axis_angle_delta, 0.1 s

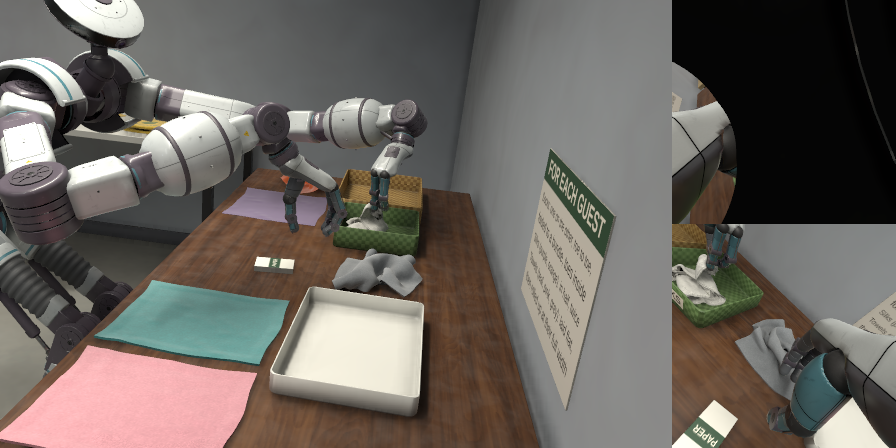R 791 -261 931, 0 -1 -100, 95 31 0, 49, tips 21 23 153, 30 93 154, 6 93 154. L 927 67 897, 0 -1 -100, 23 97 -1, 0, tips 21 -52 154, 33 -67 156, 6 -56 152. Base. Camera 982 -1565 1402, -10 94 -33, 99 13 9

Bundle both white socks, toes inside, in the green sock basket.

right position: 0.0 0.0 0.0; gripper: 4.9; thumb: 0.0 0.0 0.0; index: 0.0 0.0 0.0; middle: 0.0 0.0 0.0
left position: -0.8 0.3 0.5; rotation: 0.15 -0.05 -0.99 1.6; thumb: 0.4 -3.4 -1.5; index: -0.5 2.6 -1.1; middle: 0.1 0.6 -0.3
base: 0.0 0.0 0.0
